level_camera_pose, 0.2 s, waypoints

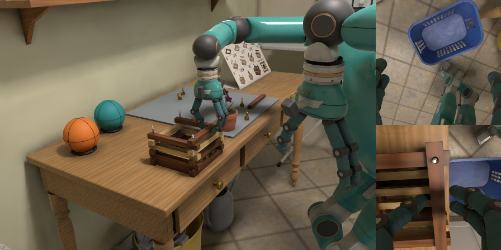R 46 393 924, 2 100 -1, 84 -2 -55, 28, tips 0 -23 145, 12 22 147, -12 22 147. L 206 295 516, 0 100 0, -50 0 87, 126, tips 0 75 145, 12 -74 147, -12 -74 147. Base. Camera 514, -2 39 92, 100 5 0
R512598481502600499584498445028t500500500i500500500m500500500 L552574379500600500450500587126t500500500i500500500m500500500 B500500500

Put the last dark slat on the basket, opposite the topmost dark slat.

R512596481502600499583498445029t500499500i500501500
